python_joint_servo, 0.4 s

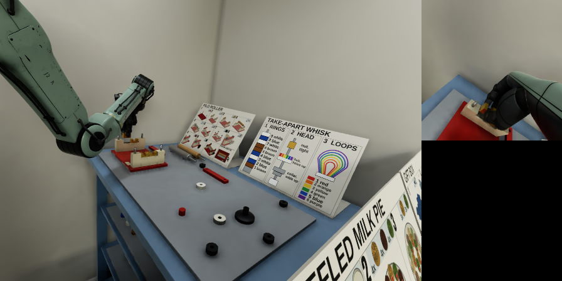R joints -33 27 97 29 -98 -42, 511 411 112, 1 1 -100, 7 100 1, 9, tips 20 40 148, 31 67 150, 8 69 150, -13 52 68. Torso joints 689. Base. Camera 123 -541 370, 68 69 -25, 73 -68 13
arm.servo_j([-0.574, 0.477, 1.693, 0.513, -1.713, -0.738])
arm.gripper.move(0.009)
arm.move_thumb(0.020, 0.040, 0.148)
arm.move_index(0.031, 0.067, 0.150)
arm.move_middle(0.008, 0.069, 0.150)
arm.move_ring(-0.013, 0.052, 0.068)
torso.move(0.689)
base.move(0.000, 0.000, 0.000)

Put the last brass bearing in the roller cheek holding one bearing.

arm.servo_j([-0.515, 0.363, 1.744, 0.637, -1.532, -0.791])
arm.gripper.move(0.000)
arm.move_thumb(0.022, 0.058, 0.142)
arm.move_index(0.029, 0.057, 0.146)
arm.move_middle(0.007, 0.060, 0.146)
